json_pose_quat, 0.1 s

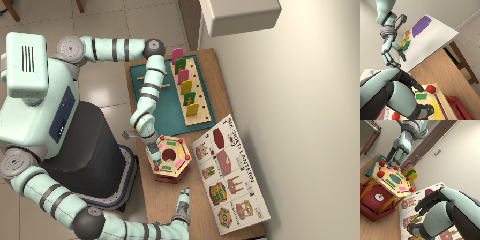R 585 -163 199, -3 33 -95, 7 94 32, 25, tips 13 21 104, 18 58 105, 3 59 105. L 442 -39 195, 1 0 -100, -67 74 0, 18, tips 12 -18 105, 13 -61 105, 5 -36 62. Base. Camera 601 -368 1439, -7 38 -92, 97 23 2
{"right": {"position": [0.585, -0.163, 0.199], "rotation": [0.019, -0.034, -0.986, -0.164], "gripper": 0.025, "thumb": [0.013, 0.021, 0.104], "index": [0.018, 0.058, 0.105], "middle": [0.003, 0.059, 0.105]}, "left": {"position": [0.442, -0.039, 0.195], "rotation": [0.003, -0.360, 0.933, -0.001], "gripper": 0.018, "thumb": [0.012, -0.018, 0.105], "index": [0.013, -0.061, 0.105], "middle": [0.005, -0.036, 0.062]}, "base": [0.000, 0.000, 0.000]}

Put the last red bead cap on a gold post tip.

{"right": {"rotation": [0.019, -0.034, -0.986, -0.163], "middle": [0.004, 0.059, 0.105]}, "left": {"position": [0.426, 0.008, 0.200], "rotation": [0.002, -0.315, 0.949, -0.001]}}
